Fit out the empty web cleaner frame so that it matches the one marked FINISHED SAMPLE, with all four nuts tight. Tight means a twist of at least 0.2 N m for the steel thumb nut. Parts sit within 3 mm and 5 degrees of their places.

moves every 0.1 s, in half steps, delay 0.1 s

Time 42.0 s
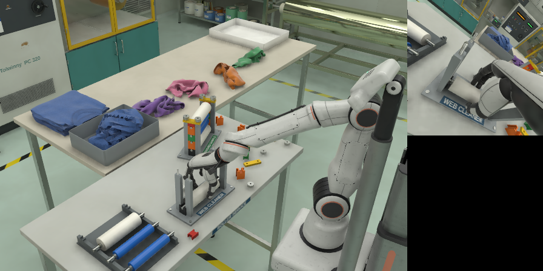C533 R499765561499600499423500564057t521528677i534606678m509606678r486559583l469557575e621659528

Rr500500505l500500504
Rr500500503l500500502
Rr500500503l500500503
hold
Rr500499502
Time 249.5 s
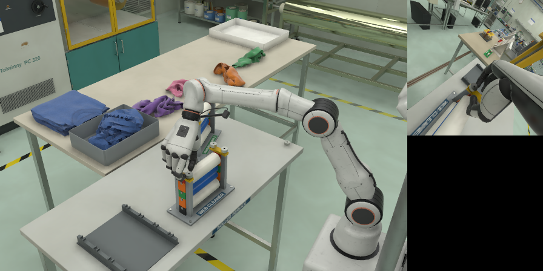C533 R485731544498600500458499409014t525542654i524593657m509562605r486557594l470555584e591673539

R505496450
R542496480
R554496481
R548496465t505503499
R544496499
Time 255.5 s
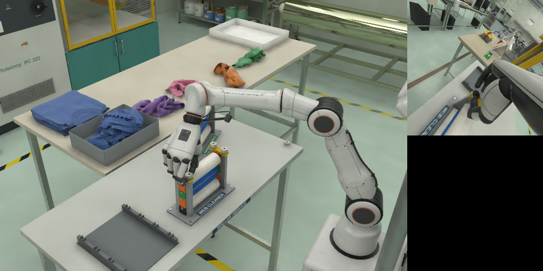C533 R489731536498600499457498410019t522536656i524592656m509562605r486557594l470555584e597669535

R521500555
R480500530t499500500
R455500515
R453500538
R461500523
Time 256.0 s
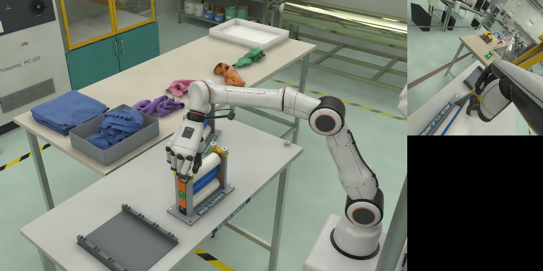C533 R489731541498600498458498409014t525542654i524594657m509562605r486557594l470555584e595670537

R465498468
R486496443
R525496465
R551496486
R552496468t504501500
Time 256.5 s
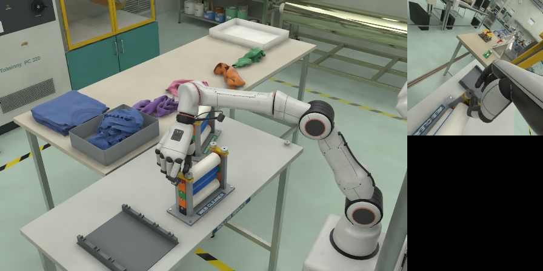C533 R483731538499600499458499409014t521541654i524592656m509562605r486557594l470555584e591672537

R545496477t506503500
R543498526t507507499
R520500553t502504499
R475498525t499501500
R458498493t498500500
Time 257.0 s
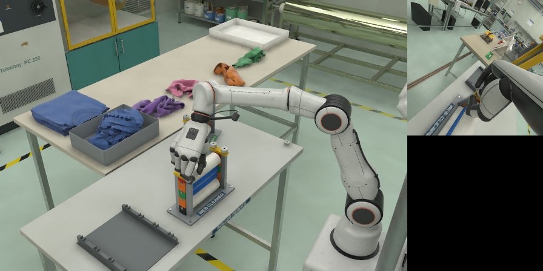C533 R493731540497600498457497410013t526542655i524592656m509562605r486557594l470555584e600667536

R468498496t499499500i499502501
hold
hold
R504496499
hold
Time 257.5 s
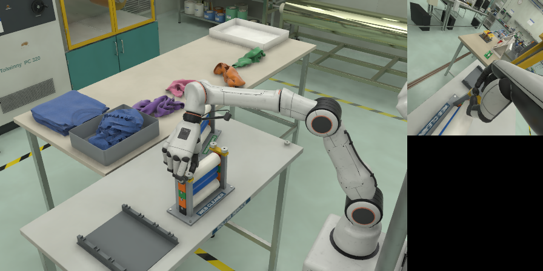C533 R488731539498600498457498410013t525542655i525591657m509562605r486557594l470555584e594670537

R504494501t500498500i500502500
R507474506t499495500i499505500
R516454517500502500500
R544452546500508500500
R569464576500512500500
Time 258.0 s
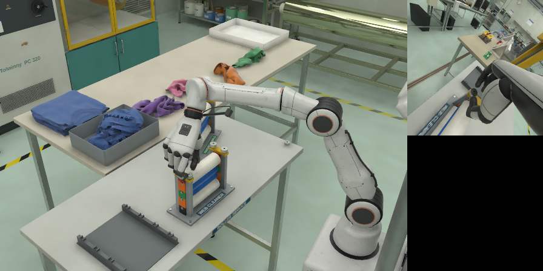C533 R489726541498600499457498410019t524538655i524595657m509562605r486557594l470555584e596670537

R586480592500514500500
R589492595500516498500
R592498598500516498500
R592498598500514498500
R592500598501514496500
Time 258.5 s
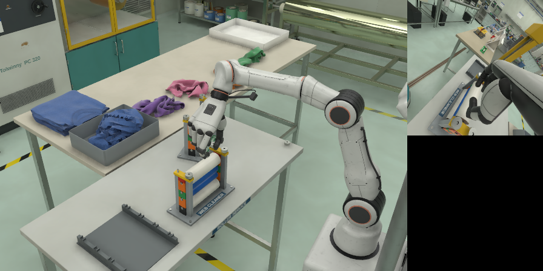C533 R510721564497600499445497417021t524537655i524596657m509562605r486557594l470555584e611664538

R592504598501514496500
R591516596501514496500
R589530595501514496500
R588544593501514496500
R586550590503514497500
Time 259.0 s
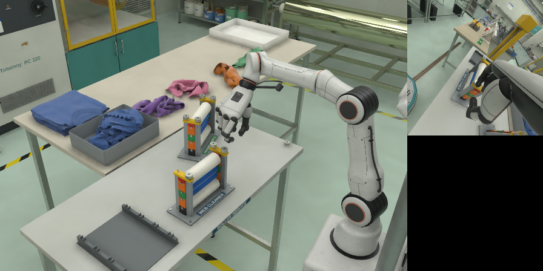C533 R534724590496600499434497425021t524537655i524596657m509562605r486557594l470555584e620662541

R584552590503514497500
R584554590501514496500
R584554590501514496500
R582554589503514497500
R584554590503514497500
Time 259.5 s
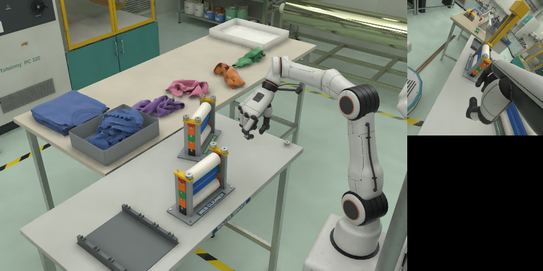C533 R556738615497600499425497434021t524537655i524596657m509562605r486557594l470555584e623664549

R584554590502514499500
R584552590502514499500
R584554590502514499500
R582554589502514499500
R579552584503514497500
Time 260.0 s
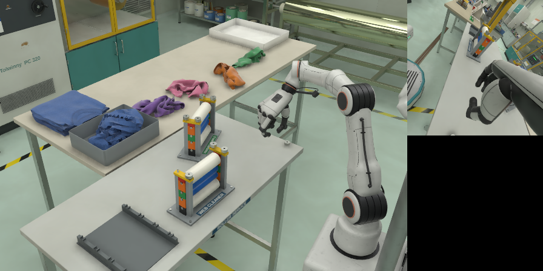C533 R578752639497600499416497445021t524537655i524596657m509562605r486557594l470555584e627669564

R572546574503512497500
R559536561502508499500
R540526543504506499500
R526518527504504499500
R512508511
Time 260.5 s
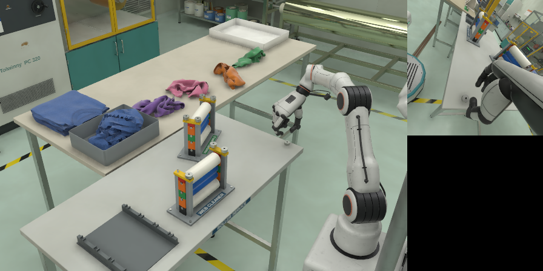C533 R595763658497600499411497454021t524537655i524596657m509562605r486557594l470555584e631678578

hold
R500496498
hold
R500500498
R498516491
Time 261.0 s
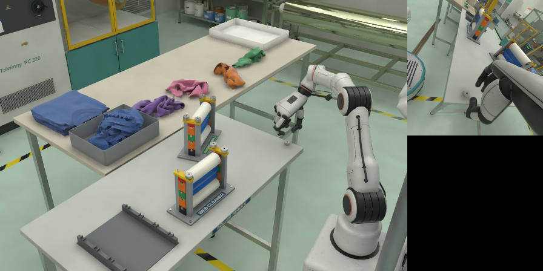C533 R597764660498600501411498454021t524537655i524596657m509562605r486557594l470555584e632679579

R498532485500502498500
R498542485
R499546487t501507500i501497500
R500540494t501509500i501495500
R501528496t501507500i501495500
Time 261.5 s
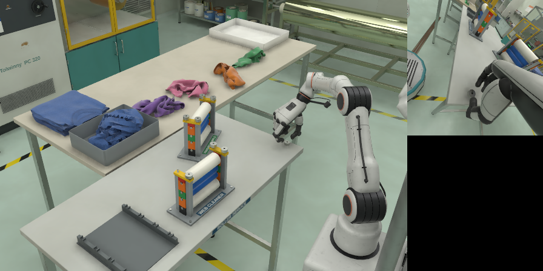C533 R596773657499600501411499455019t524538655i524596657m509562605r486557594l470555584e631679579

R500512498t500502500i500495500
R500502498t499494500i500495500
Ri500495500
Ri501495500
Ri500494500
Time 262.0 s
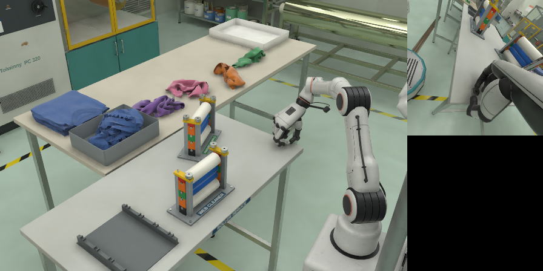C533 R596777657499600501411499455013t524540655i525588657m509562605r486557594l470555584e631680579

Ri501494500
Ri501494500
Ri501494499
Rt501505499i500498498
Rt501508499i500498498m500500498r500500497l500501498
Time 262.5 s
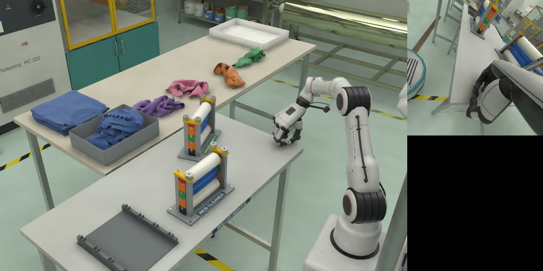C533 R596777657499600501411499455012t523538655i526581658m509562605r486557594l470555584e631680579

Rt501510498i500496497m500500495r500500496l501501496
R499498496i501494497r500500496
Rt501508498i501493497m500500495r500500496l501501496
Rm500500496r500500496l501501497
Rm500500496r500501496l501501497
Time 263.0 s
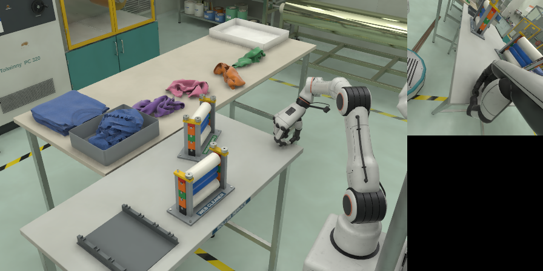C533 R596777657499600501411499455009t524542655i526582657m509562600r486557589l470556580e631679579

Rm500500496r500501496l500501497
R497486495m500500496r500501496l500501497
R490464489500498500500m500500496r500501496l500501497
R470444472500496500500m500500496r500501496l500501497
R440436445500494500500
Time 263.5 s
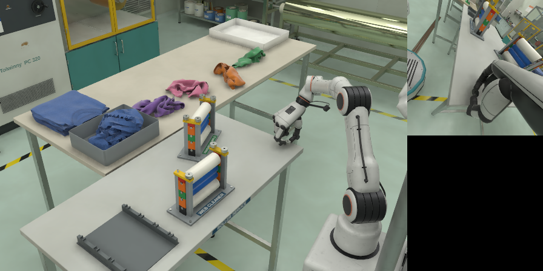C533 R595774656499600501411499455009t524542655i525582657m509562593r486558583l470558575e631678578

R420436426500492500500m500502498r499502498l500501498
R413436420500492500500
R412438417498492500500
R410438417498492500500
R410438417498490501500
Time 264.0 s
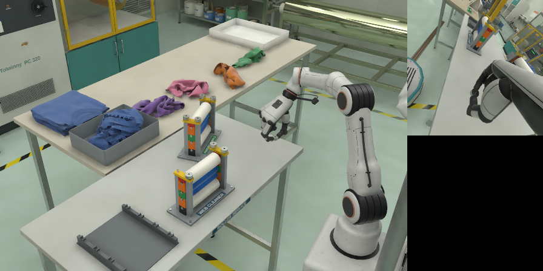C533 R575758638499600502414500449010t524542655i525582657m509564590r486560580l469560572e626668562

R412438417500490502500
R412438417500492502500
R410436415498492501500
R412438417498492501500
R411440419498492501500
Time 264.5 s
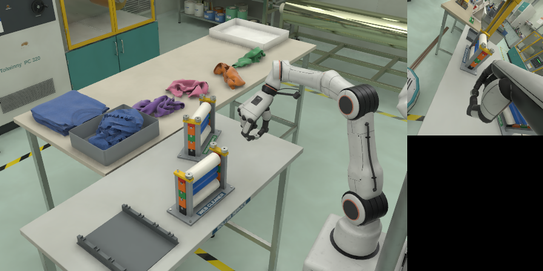C533 R551741615500600502419501442010t524542655i525582657m509564590r486560580l469560572e622663548

R409438419497492503500
R409438419499492504500
R412442417499490504500
R408446414500490502500
R407462414498492501500
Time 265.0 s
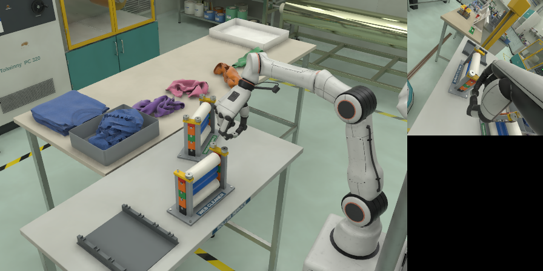C533 R527725593499600501424500435010t524542655i525582657m509564590r485560580l469560572e618662542

R403482411497492503500
R402498409499490504500
R401504411499490504500
R402506409499490504500t500508497m500500499r500501499
R401506411499492504500
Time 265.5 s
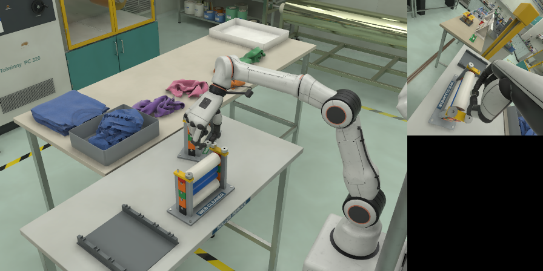C533 R501720569500600501430501429010t524542655i525582657m509564590r485560580l469560572e606666540

R408510416499492504500
R421514428499492506500
R445520449
R470524472499498504500
R486520490
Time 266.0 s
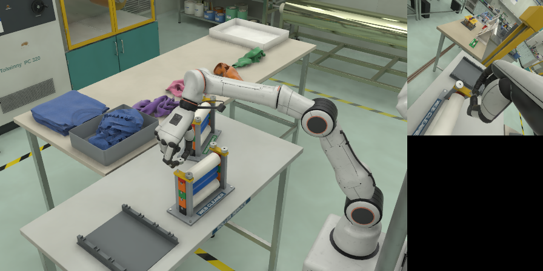C533 R479724548500600501435501424009t523542655i525582657m509564589r486561579l469560572e591672539

R496510499
hold
hold
R502498500500500502500
hold
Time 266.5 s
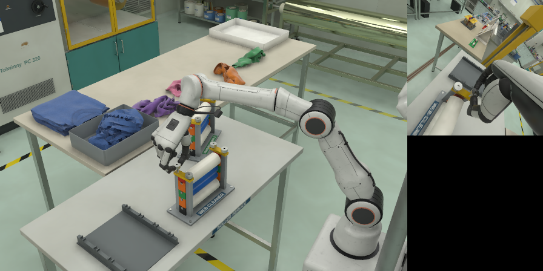C533 R477727547499600501436500424009t523542655i525582657m509564589r486561579l469560572e590673539

R504498501
hold
R505502503498500501500
R507504504
R505506503
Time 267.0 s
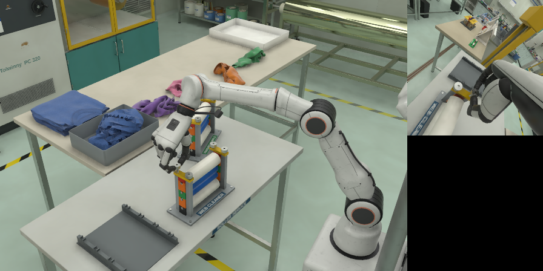C533 R477727547498600500436498424009t523542655i525582657m509564589r486561579l469560572e591673539

R502506499500500502500
R502508499
R504508499
R504506501
R502504500
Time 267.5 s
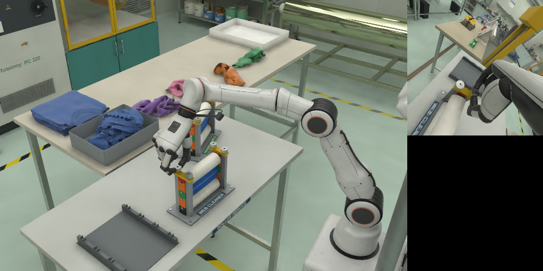C533 R477730547497600499436498424009t523542655i525582657m509564589r486561579l469560572e592672539

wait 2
Rt501504499i501497499
Rt500500501i500499500
Rt500499500i500501500
Rt500498500i500502500
Rt500498499
R504500501t500497500i500503500
R504498501t500496500i499508499m500499506r500500504l501498504
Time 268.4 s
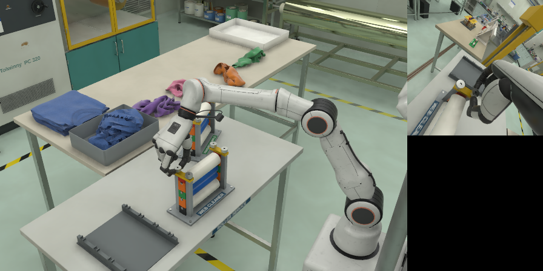C533 R477730547497600499436498424013t523540655i526584658m509564589r486561579l469560572e592672539

Rt501499500i499507499m500499508r500498505l500498504
Rt501502500m500499508r500497510l501497508
Rt501505500m500500509l500499505
R504498501500500498500m500500508r500500505l500500505
R507500504m500499506r500500503l500500502
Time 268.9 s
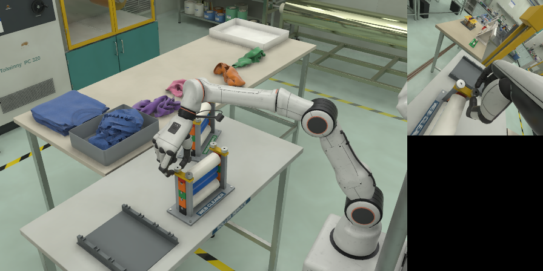C533 R477731547497600499436498424016t524539655i525592657m509562599r486558589l469556580e592672539

R507502504500500498500m500500503r500500503l501500502
Rl501500502
Rr500499502l501500502
hold
Rl500499501
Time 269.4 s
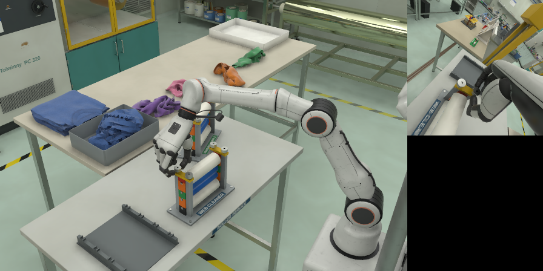C533 R478731548499600499436499424014t524542655i525592657m509562605r486557594l469556584e592672539

hold
R504496501l501499501
R505496503
hold
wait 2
R499498529
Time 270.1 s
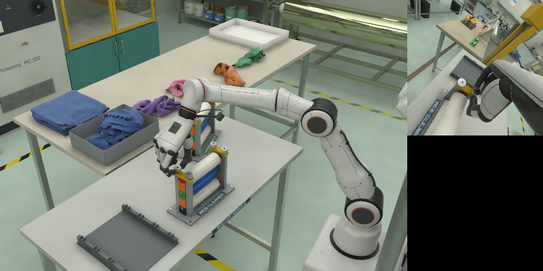C533 R478731548499600499436499424014t524542655i525592657m509562605r486557594l470555585e592672539

R489496549
R470498513
R459498460i500497499
R492498450502500500500i500499500
R536498472
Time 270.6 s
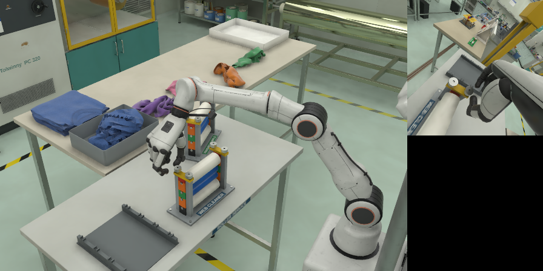C533 R471731548499600499436499423014t524542655i524592657m509562605r486557594l470555585e585677541

R548494467
R537496454
R542498490t505505499
R548498539t503506498
R515496547t501502499
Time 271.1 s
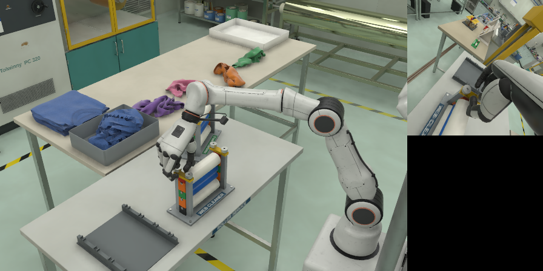C533 R482731544498600500435499424014t525542655i525592657m509562605r486557594l470555585e596669536

R470498527t499500500
R459500533
R469500548t499499500
R464498511i500497499
R458498462i500496498
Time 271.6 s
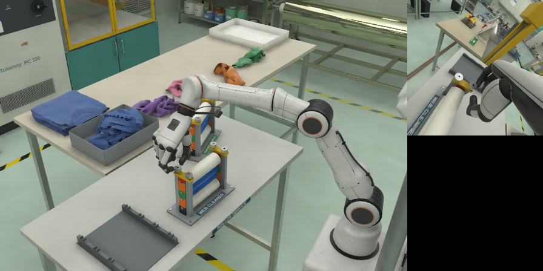C533 R476731554499600500435499424014t525542655i524593657m509562605r486557594l470555585e589674541

R492498450i500499499
R536498472
R546494466
R537496454t504502500
R542498490t504505499
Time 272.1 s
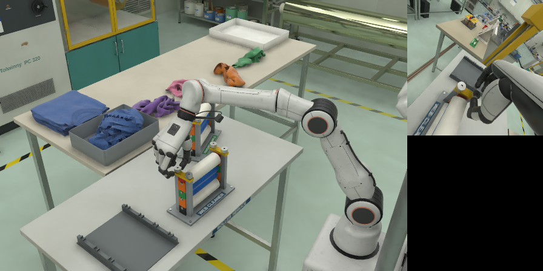C533 R478731544499600500435499424018t523537656i525591656m509562605r486557594l470555585e592672538

R548498539t502506499
R513498547t500501500
R470498527
R458500535
R467500549i499499500
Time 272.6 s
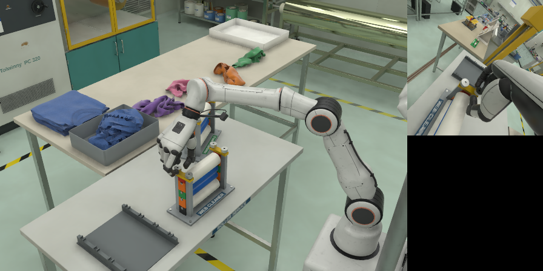C533 R480730549498600500436499423014t525542655i525593656m509562605r486557594l470555585e594671538

R464498511i500497500
R459496458
R492498450
R536498472
R548496467
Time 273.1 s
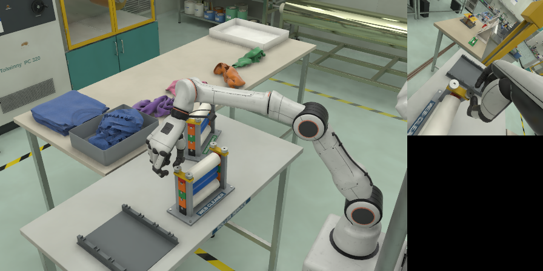C533 R473731548499600500436500424014t521541655i524592657m509562605r486557594l470555585e586676540

R537496454
R540498488t504504499
R548498539t502505498
R514498549
R470498529t499500500
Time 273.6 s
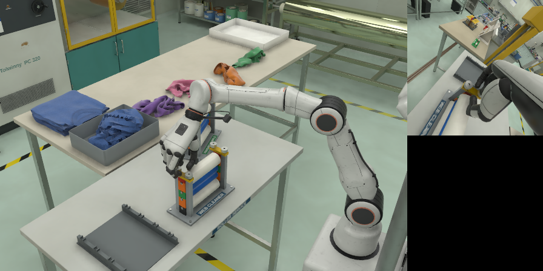C533 R484731548498600500435499424013t525542654i524591657m509562605r486557594l470555585e598668537

R459500533
R469498548
R464498511i500497499
R459498460
R492498450
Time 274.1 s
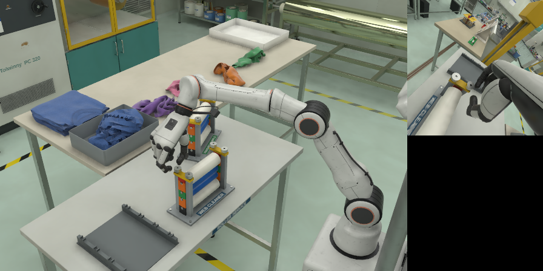C533 R473731551499600499435499424014t524542655i524592657m509562605r486557594l470555585e587676542

R536498472
R545494468
R537496454t505502500
R542498490t505505499
R548498537t503506498
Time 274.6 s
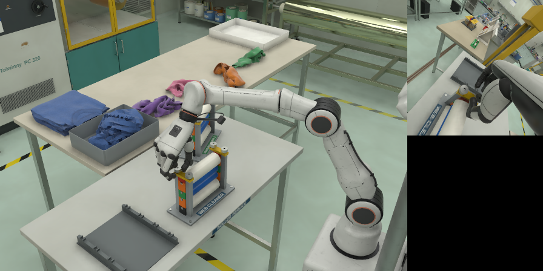C533 R480731542499600500436499424016t524540655i524591657m509562605r486557594l470555585e594671537

R513496547t500501499
R470498527
R458500535
R469500550t499499500
R464500511
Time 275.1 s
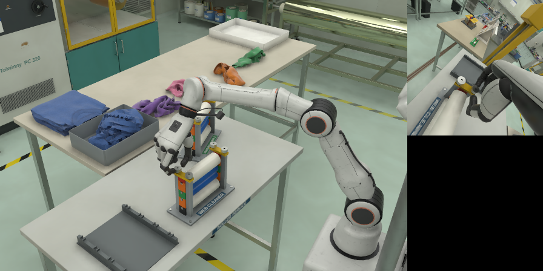C533 R477731552499600500436499423015t525542654i524594657m509562605r486557594l470555585e591673540

R459498458
R492496450
R534496472
R548496467
R537496454t504503500
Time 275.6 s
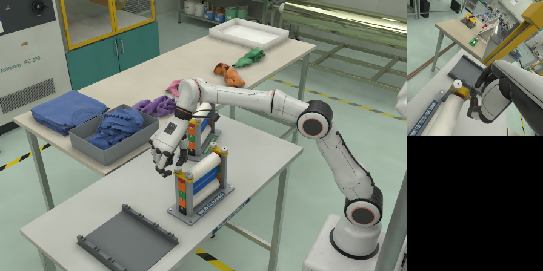C533 R476731547499600500435499424016t521539655i524591657m509562605r486557594l470555585e589674539

R542496490t504505500
R548498537t502506500
R510498542t500501500
R463498515
R461500500
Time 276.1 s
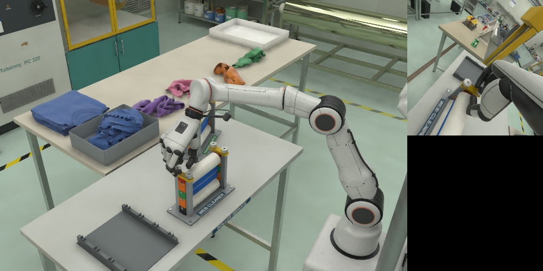C533 R482730548498600499435498424013t525543655i525591657m509562605r486557594l470555585e597669537

Rt499499500
hold
R504496499
R501498504
R498498531
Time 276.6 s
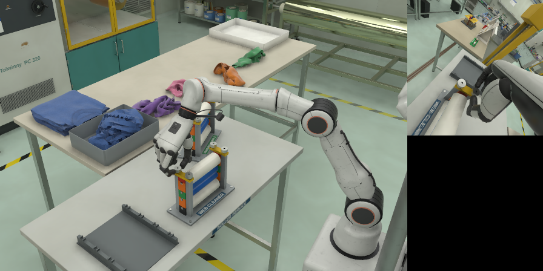C533 R478731548499600500435499424014t524542655i524591657m509562605r486557594l470555585e592672539

R491496549
R470496513
R458498462
R492500450
R536498472501500502500
